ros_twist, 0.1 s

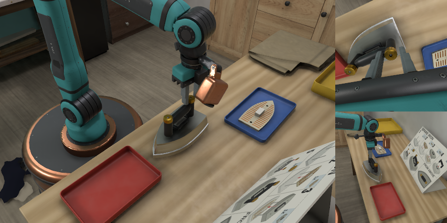R 579 122 119, 0 0 -100, 11 99 0, 35. Camera 1006 -390 668, -53 51 -68, 70 71 -1

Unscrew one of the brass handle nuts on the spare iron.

twist: {linear: {x: 0.000, y: 0.002, z: -0.004}, angular: {x: 0.00, y: 0.00, z: -2.10}}
gripper: {position: 0.035}
